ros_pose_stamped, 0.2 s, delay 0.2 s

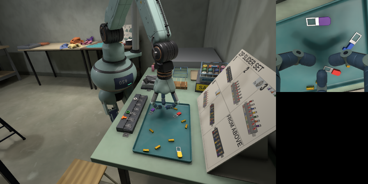R 476 -23 48, -1 0 -100, 14 99 0, 24, tips 0 -20 132, 17 10 132, -17 10 132. Base. Camera 878 -403 433, -75 46 -48, 56 82 -8
pose: {position: {x: 0.4760, y: -0.0228, z: 0.0476}, orientation: {x: -0.072, y: -0.997, z: 0.001, w: 0.003}}
gripper: {position: 0.0235}
thumb: {thumb_x: 0.0000, thumb_y: -0.0197, thumb_z: 0.1319}
index: {index_x: 0.0172, index_y: 0.0104, index_z: 0.1323}
middle: {middle_x: -0.0170, middle_y: 0.0096, middle_z: 0.1323}
base: {forward: 0.0000, left: 0.0000, turn_left: 0.000}

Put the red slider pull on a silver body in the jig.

pose: {position: {x: 0.5029, y: 0.0133, z: 0.0407}, orientation: {x: 0.308, y: -0.951, z: 0.001, w: 0.002}}
gripper: {position: 0.0237}
thumb: {thumb_x: 0.0000, thumb_y: -0.0198, thumb_z: 0.1317}
index: {index_x: 0.0171, index_y: 0.0104, index_z: 0.1323}
middle: {middle_x: -0.0165, middle_y: 0.0092, middle_z: 0.1322}
base: {forward: -0.0001, left: 0.0001, turn_left: 0.000}
